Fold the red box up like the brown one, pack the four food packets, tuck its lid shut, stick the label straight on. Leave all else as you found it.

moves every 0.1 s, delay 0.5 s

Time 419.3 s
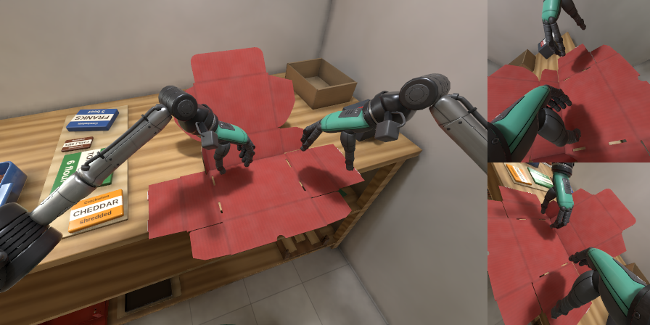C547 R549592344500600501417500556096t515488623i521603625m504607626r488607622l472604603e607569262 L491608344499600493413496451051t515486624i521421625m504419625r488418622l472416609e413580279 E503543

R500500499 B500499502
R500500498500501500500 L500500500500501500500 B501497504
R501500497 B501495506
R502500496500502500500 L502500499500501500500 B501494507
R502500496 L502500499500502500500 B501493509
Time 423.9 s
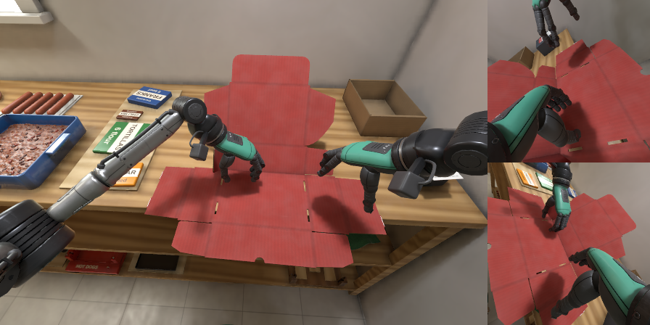C547 R551593319500600500440500580096t515488623i521603625m504607626r488607622l472604603e622558239 L495611340497600495401496487053t515487624i521419625m504419625r488418622l473416609e417579283 E503543

R533515541498483501500 L500507499
R532516541498484501500 L500507500
R527519542499485501500 L500507501
R518523542499488501500 L500507500
R502529540499492500500 L499508500m500499501
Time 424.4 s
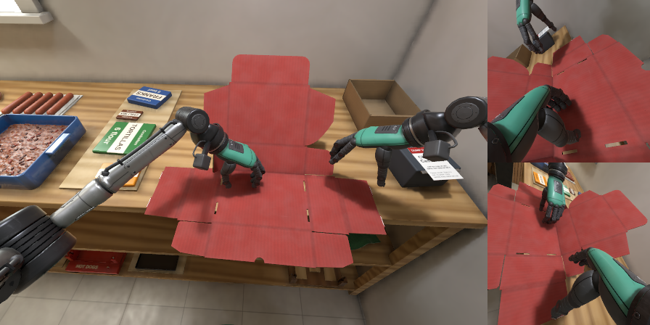C547 R566600338497600496422500562096t515488623i521603625m504607626r488607622l472604603e616565248 L495616339497600495401496487053t515487624i521419625m504419625r488418622l473416609e417580281 E503543

R489531536 L498510500
R489522523 L498510500
R496510511501500499500 Lm500497502
R502502503 L498510499499500502500
Li499499501m499496503
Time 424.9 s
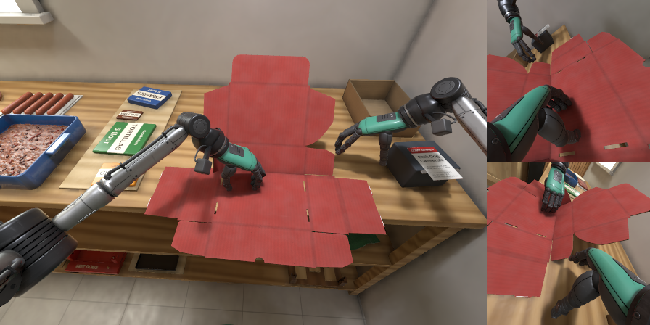C547 R578609359495600492408499540096t515488623i521603625m504607626r488607622l472604603e602567271 L496619339498600495401497487052t515487624i521420625m504421624r488418622l473416609e417581281 E503543

Li499498501
Lm499495503
Lm500494502
R501501503 L498510500498500503500i500497500
Lm500494502
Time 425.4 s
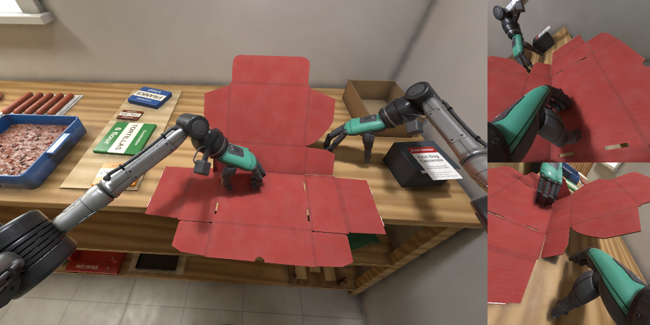C547 R574616367496600492408499538096t515488623i521603625m504607626r488607622l472604603e590564283 L496619340500600496401499487051t515487624i521420625m504421624r488418622l473416609e417582281 E503543

R500501503 Lm500494503
hold
Lm500493503
hold
R495501502
R482503504 Lm500492503
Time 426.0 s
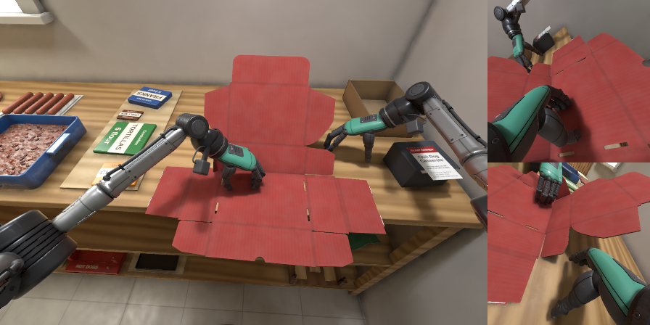C547 R574616367496600492408500538096t515488623i521603625m504607626r488607622l472604603e590564283 L496619340500600496401499487052t515487624i521420626m504420624r488418622l473416609e417582281 E503543

R476504499500500499500
R486503484502499499500
R500501468503498499500 Lm499492503
R502501459504498499500 Lm499492503
R494501458504498498500i501503499 Li501500500
R485502460503497498500e526507460 Li501501500m499491504
